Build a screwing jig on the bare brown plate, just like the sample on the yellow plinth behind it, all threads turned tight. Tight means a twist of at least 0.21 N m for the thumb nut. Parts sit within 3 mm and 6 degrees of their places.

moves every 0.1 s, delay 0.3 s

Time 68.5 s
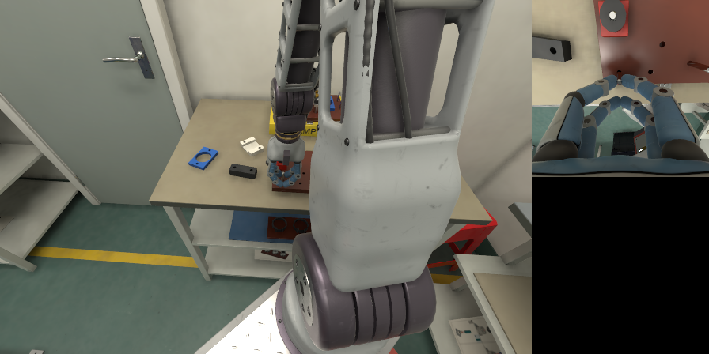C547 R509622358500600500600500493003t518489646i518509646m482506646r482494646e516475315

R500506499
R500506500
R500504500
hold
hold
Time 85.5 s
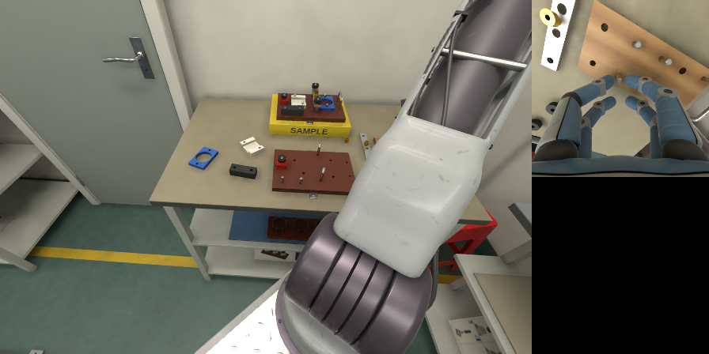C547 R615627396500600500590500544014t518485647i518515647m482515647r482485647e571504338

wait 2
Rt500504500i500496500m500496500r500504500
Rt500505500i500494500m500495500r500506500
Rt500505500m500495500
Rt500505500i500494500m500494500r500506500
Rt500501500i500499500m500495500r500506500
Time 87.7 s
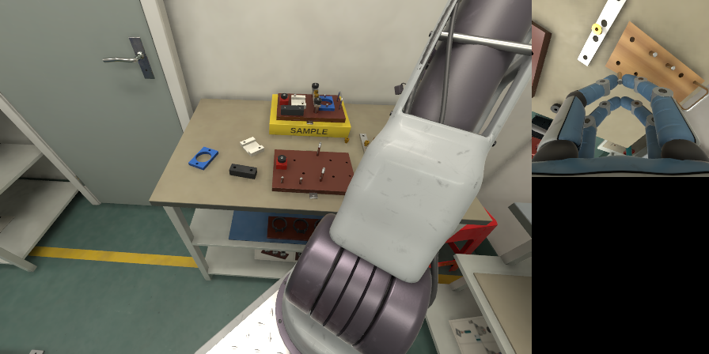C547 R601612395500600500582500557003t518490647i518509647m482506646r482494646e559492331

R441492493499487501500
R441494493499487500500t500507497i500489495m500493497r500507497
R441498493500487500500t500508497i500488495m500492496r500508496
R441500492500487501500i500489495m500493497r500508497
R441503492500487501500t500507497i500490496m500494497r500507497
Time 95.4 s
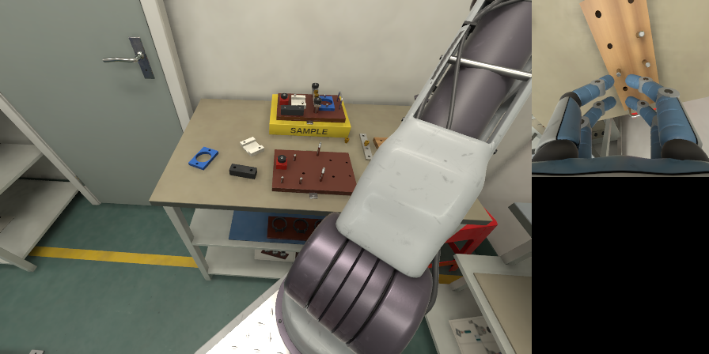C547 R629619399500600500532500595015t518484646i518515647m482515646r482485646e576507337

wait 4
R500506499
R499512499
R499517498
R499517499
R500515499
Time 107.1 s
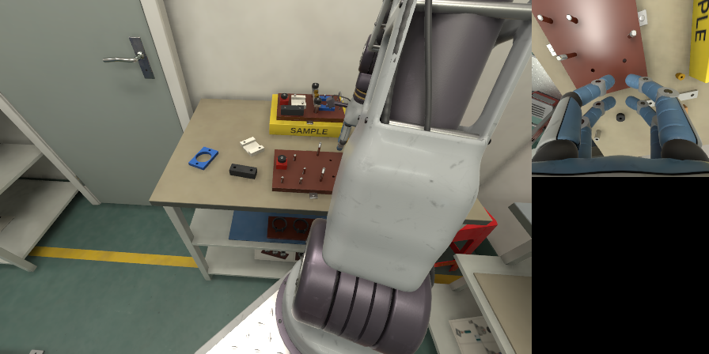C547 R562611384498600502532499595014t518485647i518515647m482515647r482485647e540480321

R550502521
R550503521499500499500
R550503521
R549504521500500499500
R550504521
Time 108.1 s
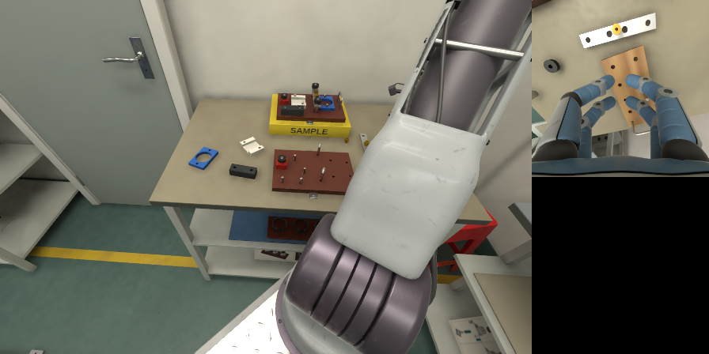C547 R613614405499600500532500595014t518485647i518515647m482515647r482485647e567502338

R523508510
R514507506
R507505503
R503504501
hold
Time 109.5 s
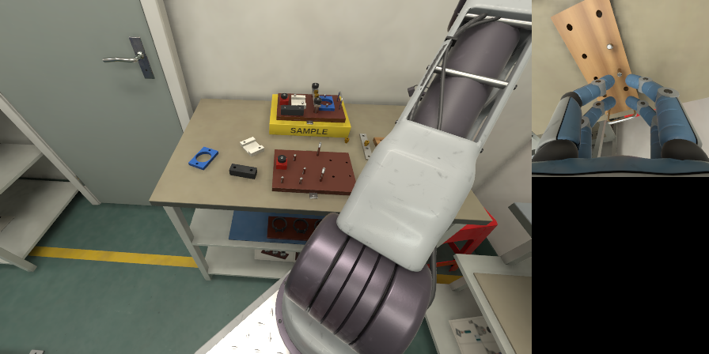C547 R629619412500600500532500595014t518485647i518515647m482515647r482485647e576515344

R500517499
R500515500
R500510500
hold
hold
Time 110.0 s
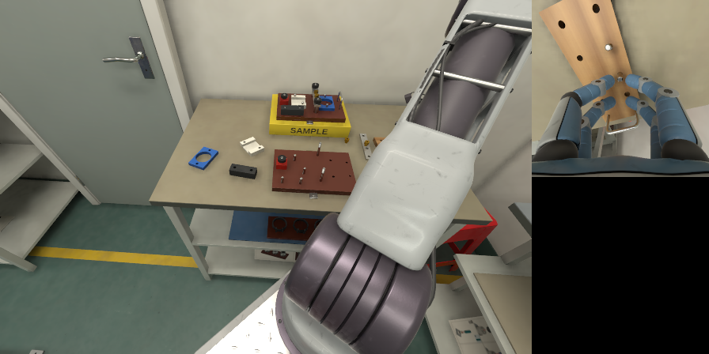C547 R629626411500600500532500595014t518485647i518515647m482515647r482485647e578518345

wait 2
Rt500502500i500497500m500498500r500502500
Rt500505500i500494500m500495500r500505500
Rt500505500i500494500m500495500r500505500
Rt500505500i500493500m500494500r500505500
Rt500501500i500498499m500494500r500505500
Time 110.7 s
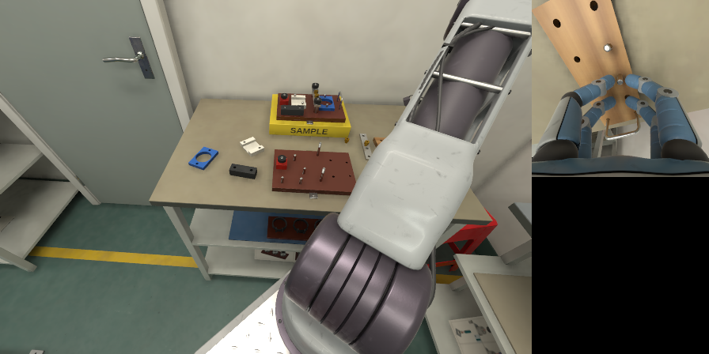C547 R629627411500600500532500595010t518487647i518513647m482514647r482486647e578518346

Rm500494500r500505500
Rt500502499i500496498m500497499
Rt500506498i500491497m500495497r500505497
Rt500509496i500486495m500491495r500509495
Ri500487495
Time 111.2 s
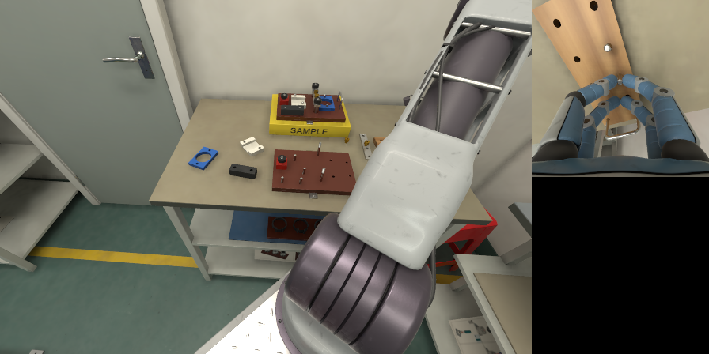C547 R629627411500600500532500595005t518489647i518511647m482507647r482493647e578518346

hold
R500497500
R500493500
R500487500
R499484499
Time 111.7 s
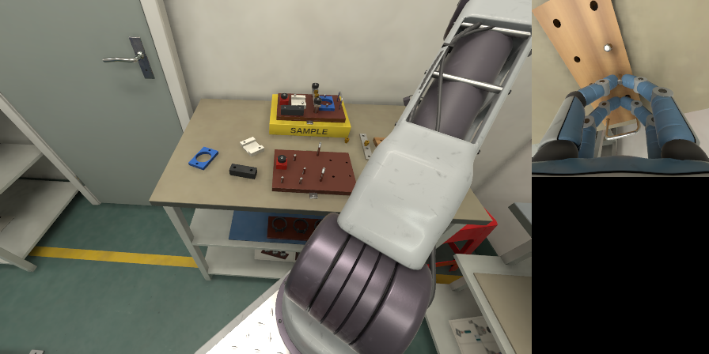C547 R629627411500600500532500595003t518490647i518509647m482506646r482494646e578518346

R490483493
R479485487
R465487479
R455490474
R449492470
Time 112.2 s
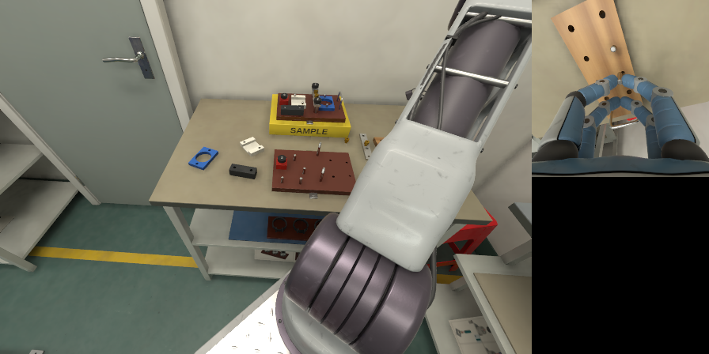C547 R625619409500600500532500595003t518490647i518509647m482506646r482494646e574511342

R449495470
R449497470
R449498470
R449500469
R449501469
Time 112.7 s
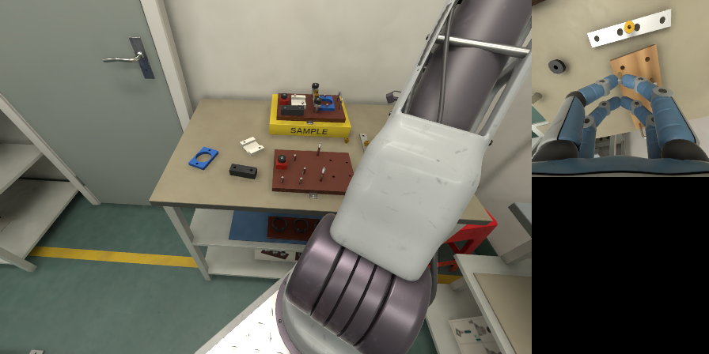C547 R601616395500600501532499595003t518490647i518509647m482506646r482494646e560493333

R449501470
R449502470
R449504470
R450505471
R457506475
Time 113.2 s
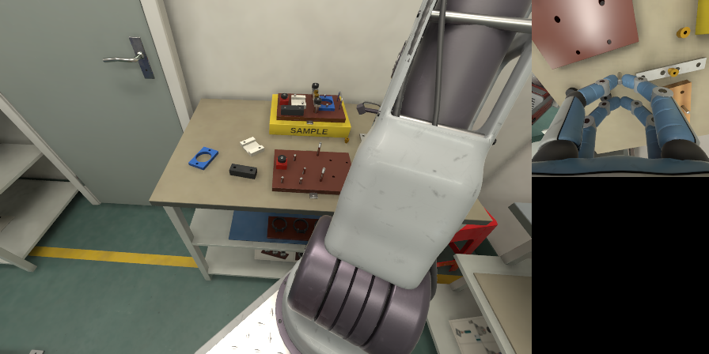C547 R575616380500600501532499595003t518490647i518509647m482506646r482494646e547482323

R466507480
R477508486
R485507491
R493505496
R497504498
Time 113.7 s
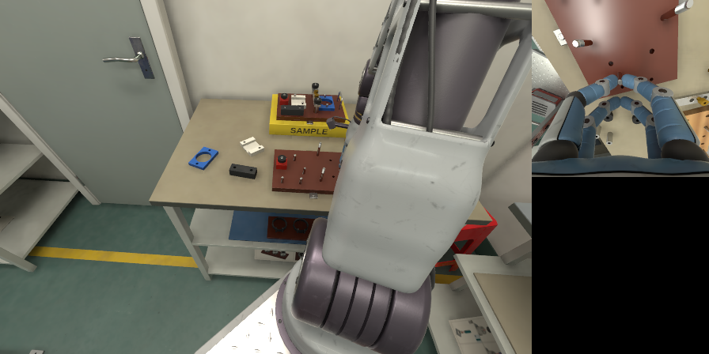C547 R556619368500600500532500595003t518490647i518509647m482506646r482494646e538478318

hold
hold
R500500500
hold
hold
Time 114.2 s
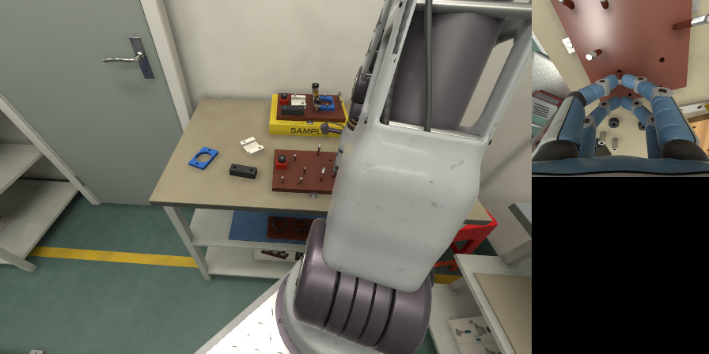C547 R554621367500600500532500595003t518490647i518509647m482506646r482494646e538478319

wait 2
R500501500
R500504500
R500506500
R500506500
R500506500
R500506500
R500506500
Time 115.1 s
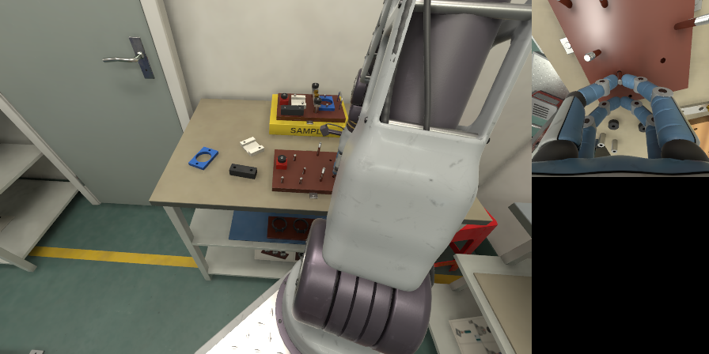C547 R554623367500600500532500595003t518490647i518509647m482506646r482494646e538479320

R500506500
R500505500
R500503500
hold
hold
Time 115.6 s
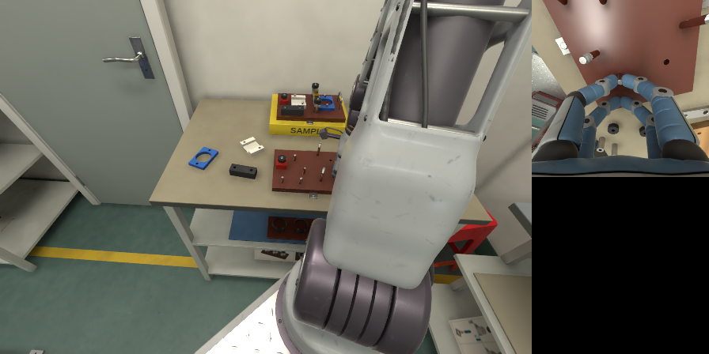C547 R554626367500600500532500595003t518490647i518509647m482506646r482494646e539480323

R500501500t500507497i500490496m500493497r500506497
Rt500503499i500496499m500497499r500502499
Rt500499500i500501500m500501500r500499500
R500501500
Rt500499500i500501500m500501500
R500501500t500499500m500501500r500499500
Rt500497500i500502500m500503500r500497500
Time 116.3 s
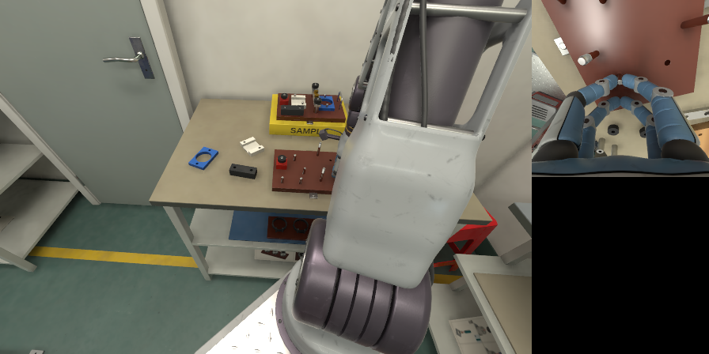C547 R554626367500600500532500595005t518489647i518510648m482507646r482492646e539481323

Rt500495499i500506499m500507500r500494500
R500499500i500505499r500494500
R500497500t500499500i500503499
R500494500
R500491500m500501500
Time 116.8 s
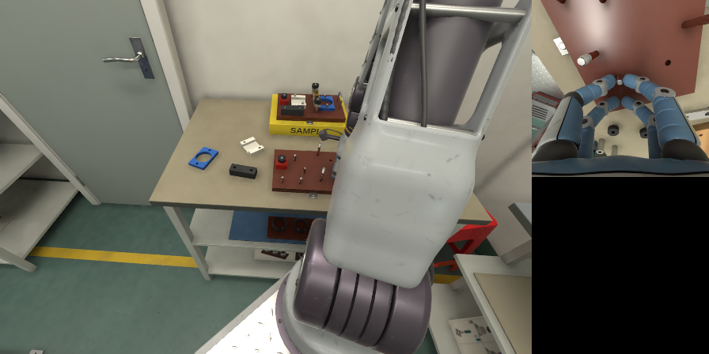C547 R554627367500600500532500595013t518485646i518514647m482511646r482489646e539481323

R500487500
R501484501m500501500
R508483506r500499500
R518484512
R530487520
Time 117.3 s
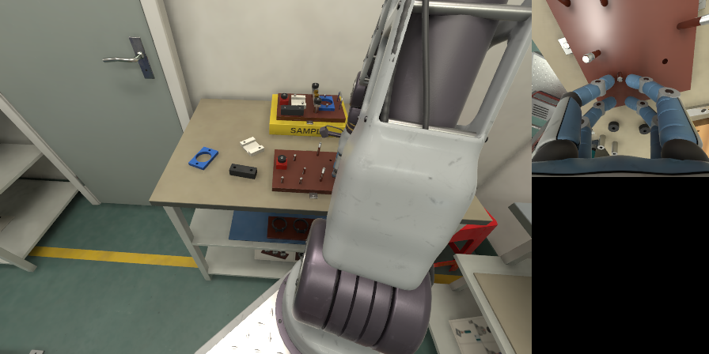C547 R554622367500600500532500595015t518485647i518516646m482514646r482486646e538478319

R538490527
R542493531
R543494531
R544496530
R544497530
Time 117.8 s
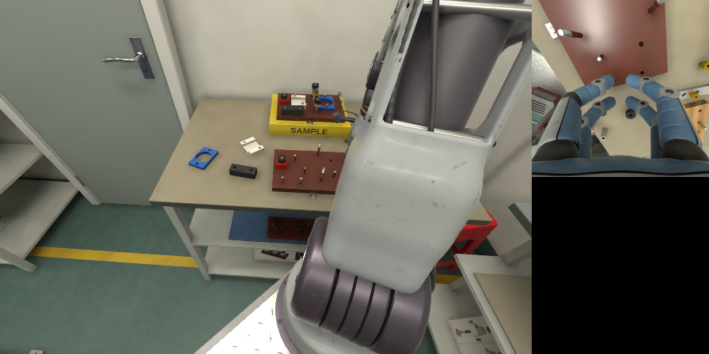C547 R566616376500600500532500595015t518485647i518516646m482515646r482485646e543480321

R543499531
R543499531
R543501531
R544501531
R543503531
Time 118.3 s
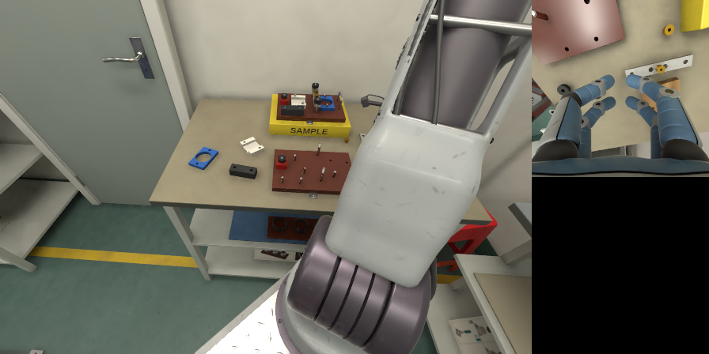C547 R588614391499600500532500595015t518485647i518516646m482515646r482485646e555489330

R543504530
R536507526
R529508521
R519507514
R513507509
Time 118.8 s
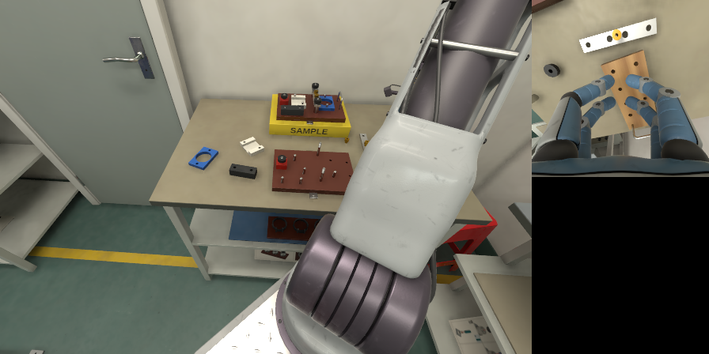C547 R610615406499600500532500595015t518485647i518516646m482515646r482485646e567503340

R506505504
R503504502
hold
R500501500
hold
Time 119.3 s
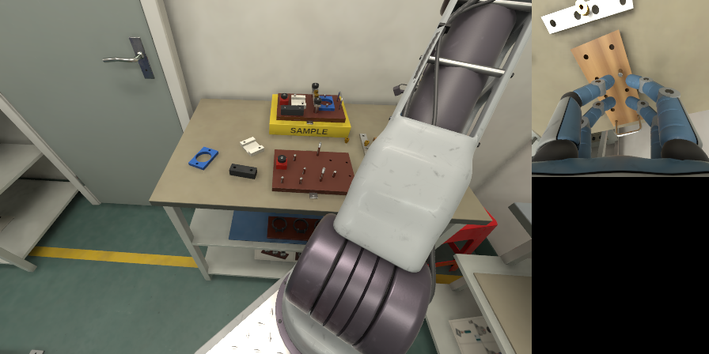C547 R617619412500600500532500595015t518485647i518516646m482515646r482485646e570509344

hold
hold
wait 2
R501505500
R501511500
R501517499
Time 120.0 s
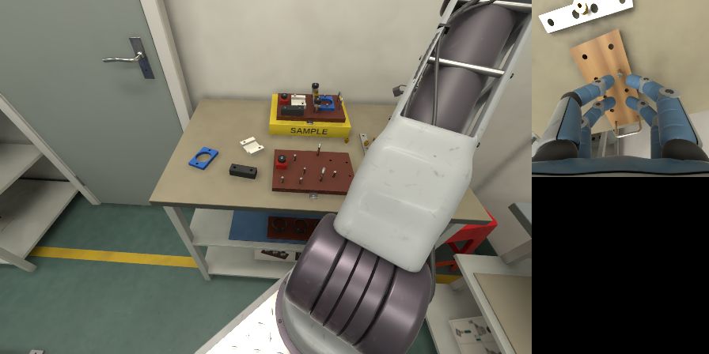C547 R617619412500600500532500595015t518485647i518516646m482515646r482485646e570509344

R501517499
R501514499
R500510500
hold
hold
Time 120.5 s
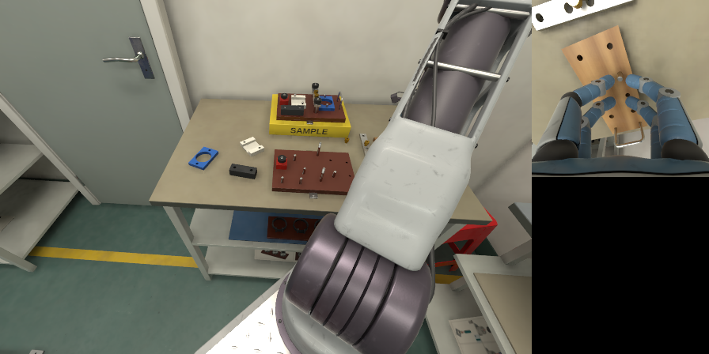C547 R618626412500600500532500595015t518485647i518516646m482515646r482485646e572513345

R500500500
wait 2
Rt500504500i500497500m500497500r500502500
Rt500505500i500496500m500496500r500504500
Rt500505500i500496500
Rt500505500i500496500m500496500r500504500
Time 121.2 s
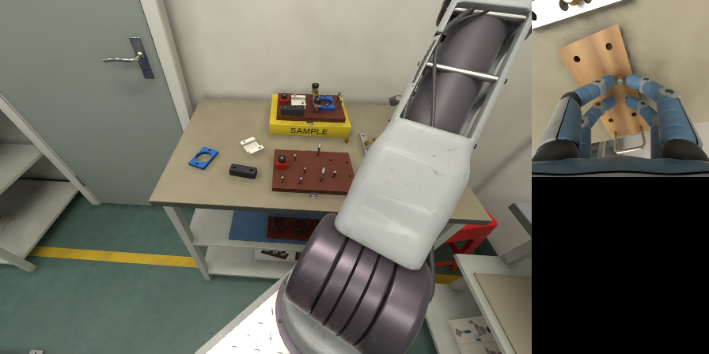C547 R618627412500600500532500595013t518486647i518515646m482515646r482485646e572513346

Rt500505500i500496500m500496500r500504500
Rt500500499i500501500m500496500r500504500
Rt500499499i500500499m500496500r500504500
Rm500496500r500504500
Rm500498500r500502500
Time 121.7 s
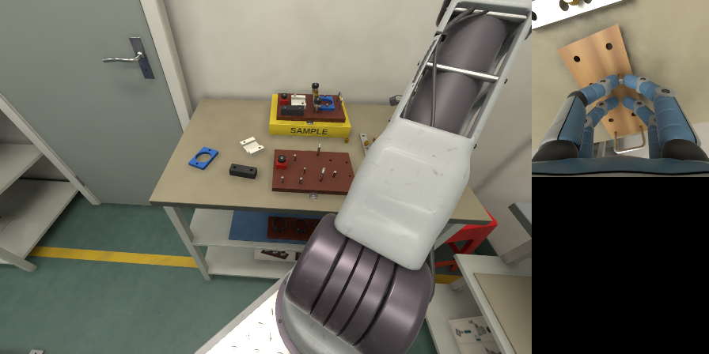C547 R618627412500600500532500595005t518491647i518512647m482509646r482491646e572513346

Rt500504499i500494498m500496498r500504498
Rt500508497i500489496m500491495r500509495
hold
R500498500
R500495500
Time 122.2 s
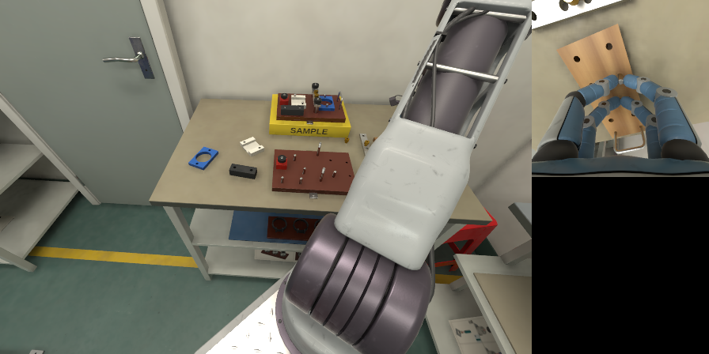C547 R618627412500600500532500595004t518491646i518511646m482506646r482494646e572513346

R500490500
R500486500
R495483498
R486483494
R473485488
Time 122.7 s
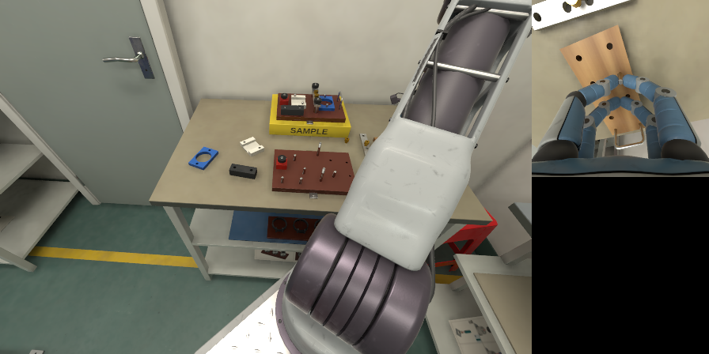C547 R618624412500600500532500595003t518491646i518511646m482506646r482494645e571511345

R461488484
R452492481
R450494479
R450497479
R450498479
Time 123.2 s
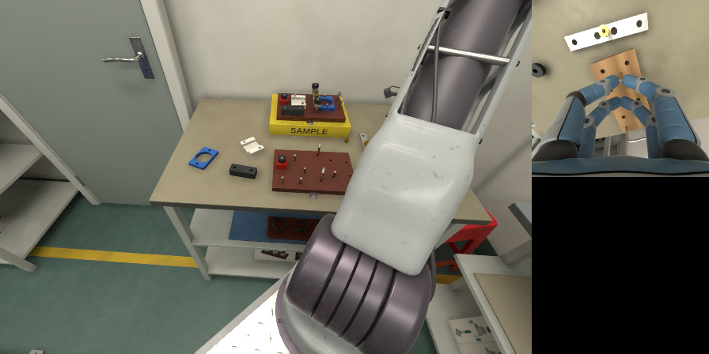C547 R603617406500600500532499595003t518491646i518511646m482506646r482494645e562500339

R450500479
R450500479
R450502479
R450504479
R454506480
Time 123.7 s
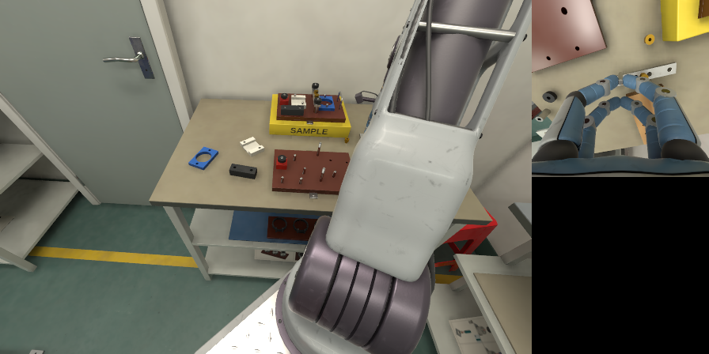C547 R578616395500600500532499595003t518491646i518511646m482506646r482494645e549488332

R462508484
R473508489
R482509493
R490506496
R496505498
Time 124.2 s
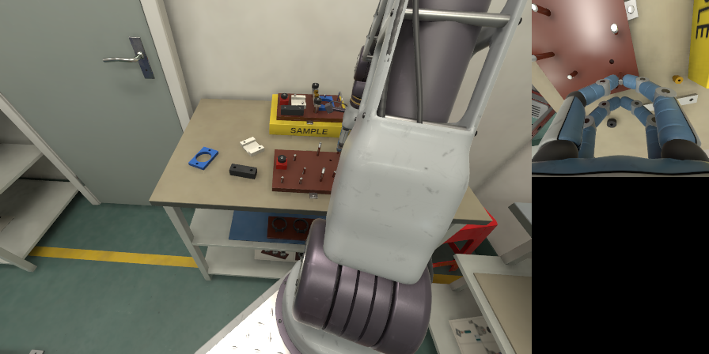C547 R557619386500600500532500595003t518491646i518511646m482506645r482494645e539483328

R499503499
hold
hold
hold
hold
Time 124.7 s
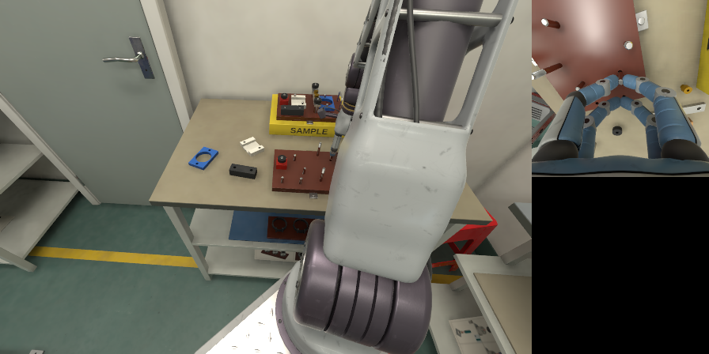C547 R555621385500600500532500595003t518491646i518511646m482506646r482494645e538484329

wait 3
R500501500
R501503500
R501506500
R501507500
R500506500
R500505500
R500506500
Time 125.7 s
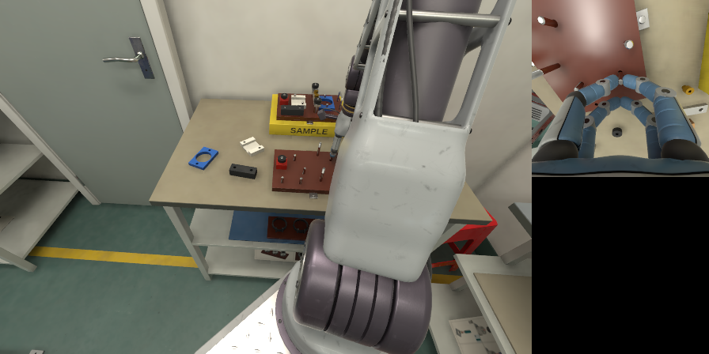C547 R555623385500600500532500595003t518491646i518511646m482506646r482494645e539485330

R500507500
R500506500
hold
hold
hold
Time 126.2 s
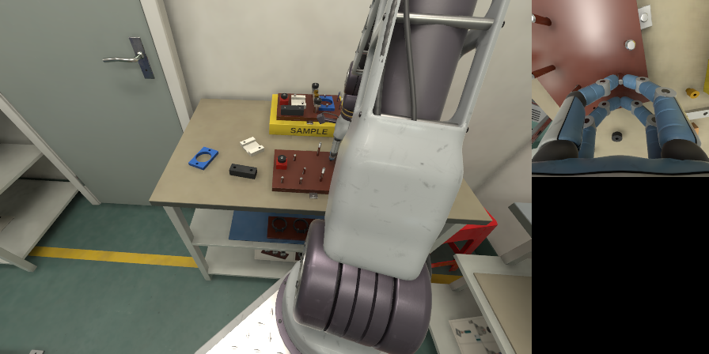C547 R555626385500600500532500595003t518491646i518511646m482506646r482494645e539486332

R500500500t500504498i500495498m500495498r500505498
R500501500t500501500i500499500m500499500r500501500
Rt500499500i500501500m500501500r500499500
hold
Rt500499500i500501500m500501500r500499500
Rt500499500i500501500m500501500r500499500
Rt500496500i500504500m500504500r500496500
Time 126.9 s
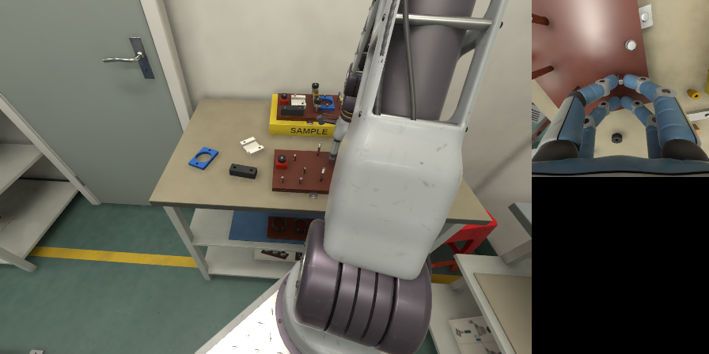C547 R555627385500600500532500595006t518490646i518512646m482507646r482492646e539486332

Rt500492500i500508500m500510500r500491500
R500499500t500490500i500511500m500513500r500487500
R500497500t500489500i500513501m500514501r500486501
R500494500t500489500i500513501m500514501r500486501
R500491500t500488500i500513500m500513500r500487500
R500487500t500488500i500512500m500513500r500487500
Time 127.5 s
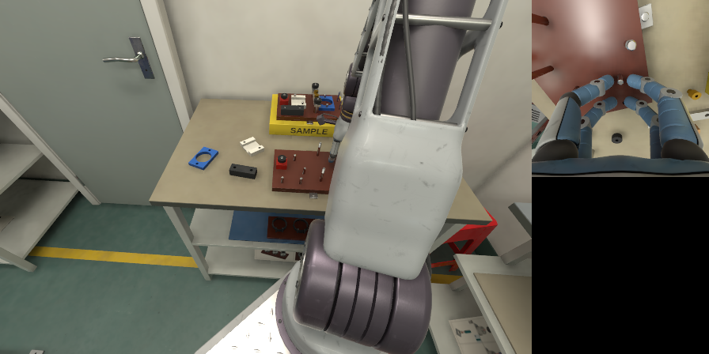C547 R555626385500600500532500595024t518480647i518521646m482517646r482483646e539486332

R499483500t500489500i500512500m500512500r500488500
R494479502500497500500t500489500i500512500m500512500r500488500
R487477504500493500500t500489500i500512500m500512500r500488500
R474478508500487500500t500491500i500509500m500510500r500490500
R461481512500483500500
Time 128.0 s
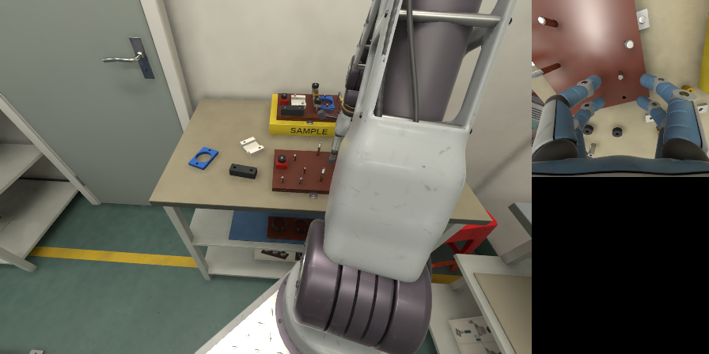C547 R555620385500600500532500595061t518462647i518539647m482537647r482463647e538483328

R451487515500481500500i500501500
R447491516500481500500t500499500
R446496517500482500500
R446499517500482500500
R446502517500482501500
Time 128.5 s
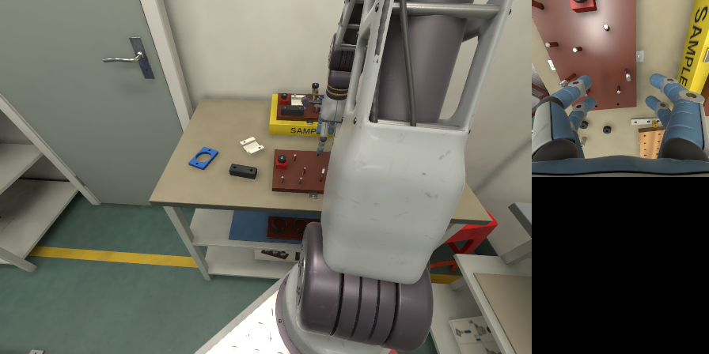C547 R538611390500600501507499600081t518452647i518549647m482548647r482452647e528480325

R445504516500482501500
R446507517500482501500
R446511517500482500500
R448515516500481500500
R451518515500481500500
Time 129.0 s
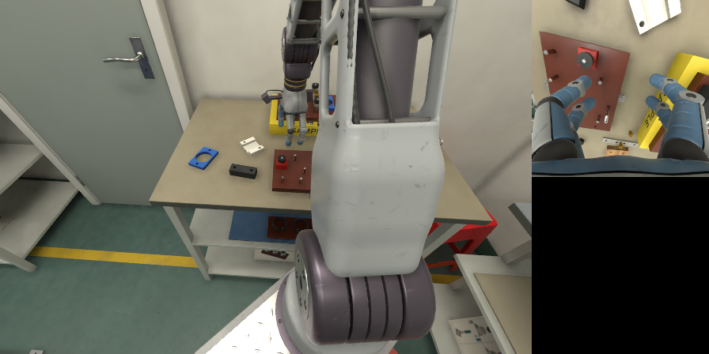C547 R511611399500600500476500597081t518452647i518549647m482548647r482452647e515484331

R461520512500484501500
R472520509500487501500
R484517505500492501500
R491513503
R497508501501499500500
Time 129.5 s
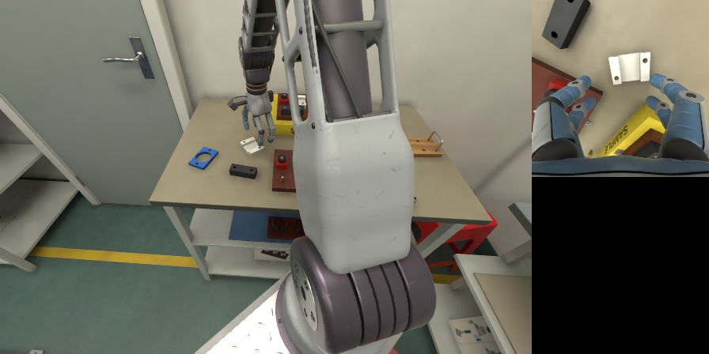C547 R488620406501600500448500585081t518452647i518549647m482548647r482452647e504492340

R499506500
hold
hold
hold
hold
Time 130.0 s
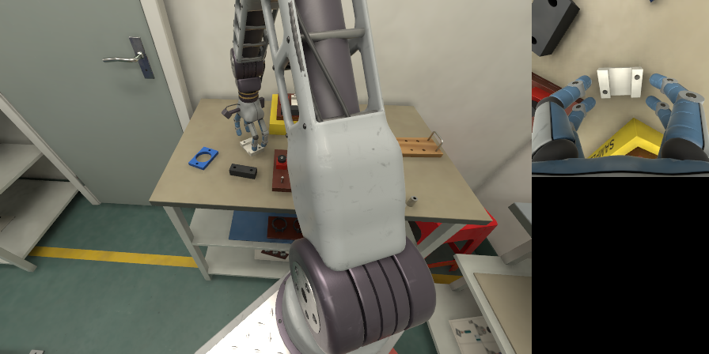C547 R484625407500600500443500582081t518452647i518549647m482548647r482452647e502495343

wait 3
R501505501
R501511501
R501516502
R501516501
R501513501
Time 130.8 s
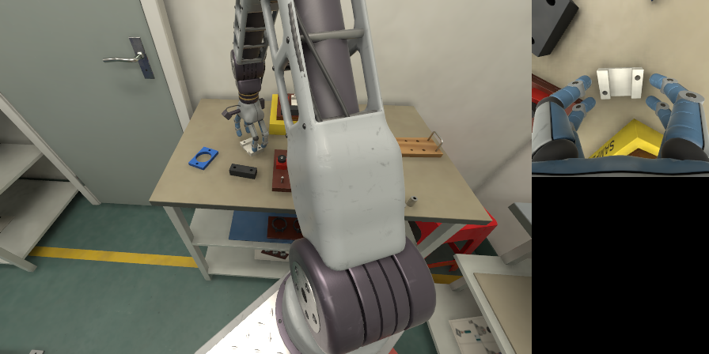C547 R484627408500600500443500582081t518452647i518549647m482548647r482452647e502496344

R501509500
hold
hold
hold
hold
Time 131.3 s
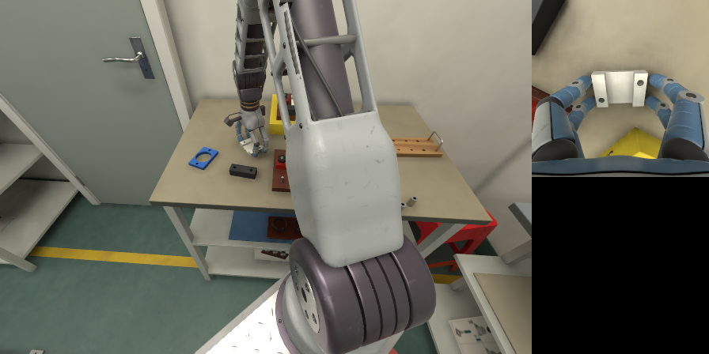C547 R485633408500600500443500582081t518452647i518549647m482548647r482452647e501499347

Rt500502500m500499500r500502500
Rt500505500i500496500m500495500r500505500
Ri500492500
Ri500496500m500495500r500505500
Rt500498500i500496500m500501500r500501500
Rt500502500i500495500m500494500r500506500
Rt500508499i500488499m500487499r500513499
Rt500512499i500482498m500481498r500519498
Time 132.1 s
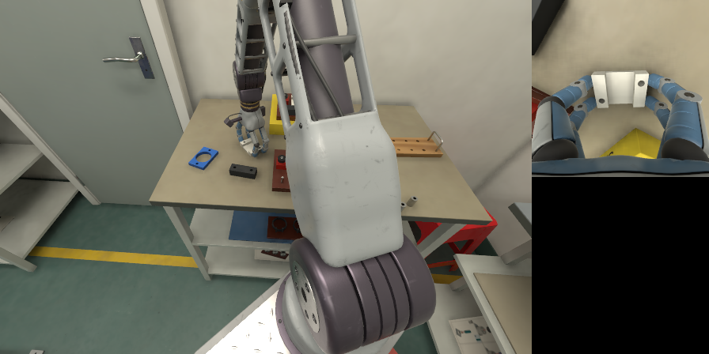C547 R485632408500600500443500582074t518455647i518545647m482545647r482455647e501499347

Rr500519498
R500499500
R500497500
R500494500
R500492500
R501490499
R503488498500502500500
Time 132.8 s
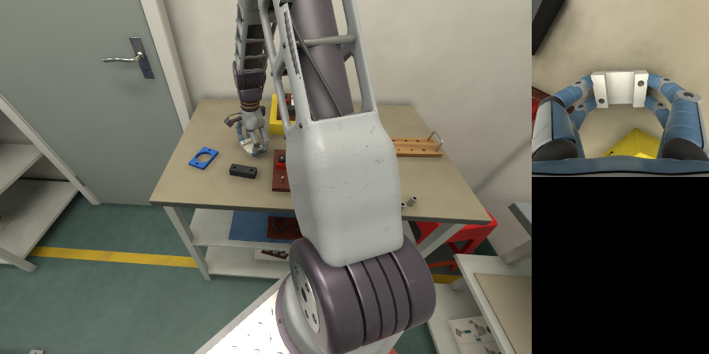C547 R485632408500600500443500582071t518456647i518543647m482543647r482456647e502498346

R508485494500505500500
R514483490500509500500
R523480483500513500500
R531480477499516500500
R538481473499517500500
